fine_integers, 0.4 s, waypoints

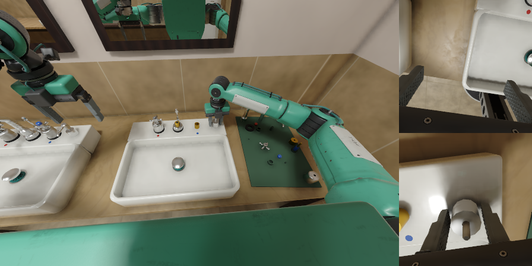R 606 -124 123, 0 -1 -100, 7 -100 1, 43. L 446 333 351, 0 0 -100, 0 -100 0, 110. Base. Camera 131 -5 629, 63 -5 -77, -8 -100 0
60636,-12418,12303,31292,1037,-22,4252,44582,33320,35083,-31372,11,23,11000,0,0,0

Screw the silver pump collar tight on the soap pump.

60636,-12418,12303,27897,14329,-19,4252,44598,33268,35081,-31402,-5,34,11000,-4,74,-6
